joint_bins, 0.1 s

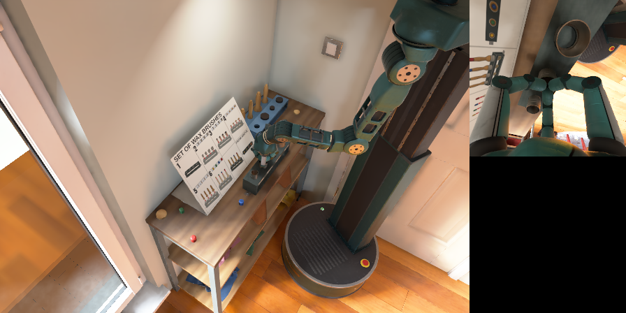R joints 32 2 100 -23 -70 -144, 372 -231 99, 0 0 -100, -40 92 0, 5, tips 0 -12 137, 9 5 137, -9 5 136. Torso joints 841. Base. Camera 915 521 1233, -30 -56 -77, -89 46 1

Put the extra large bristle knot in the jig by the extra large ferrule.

128 128 128 128 128 128 60 128 123 128 132 130 128 124 130 128 128 128 128 128
